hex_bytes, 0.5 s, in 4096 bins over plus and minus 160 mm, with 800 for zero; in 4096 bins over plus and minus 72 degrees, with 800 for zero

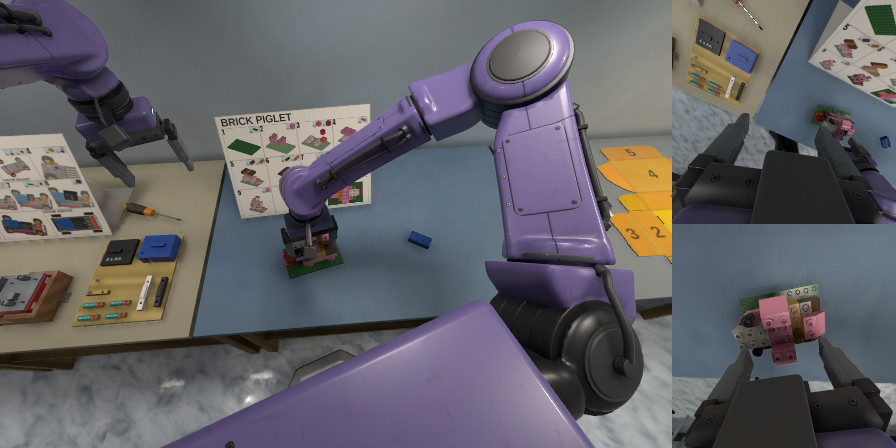R -60 572 306, 0 100 0, 95 0 31, 94. L -329 355 346, 0 100 0, 92 0 38, 94. Base. Camera 694, 0 84 54, 100 0 0

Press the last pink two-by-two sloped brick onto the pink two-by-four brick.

76E858632800800800000800800800800800800000800800800
